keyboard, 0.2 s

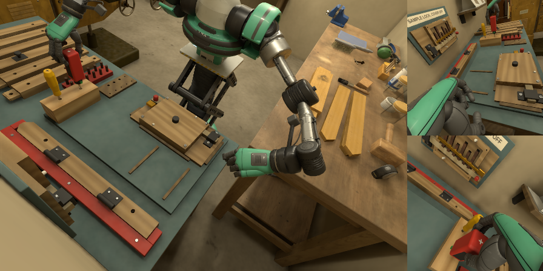R -360 492 660, 1 100 -1, -54 0 -84, 36, tips 15 21 124, 23 72 125, 6 72 125, -10 41 57, -21 40 53. L 215 526 341, -4 93 36, 100 3 3, 12, tips 18 -28 107, 18 -66 108, 7 -44 74, -10 -40 66, -21 -39 59. Base. Camera 1515, 16 77 62, 98 -21 0

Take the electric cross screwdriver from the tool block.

R> r19 x15 little 0 1 -2
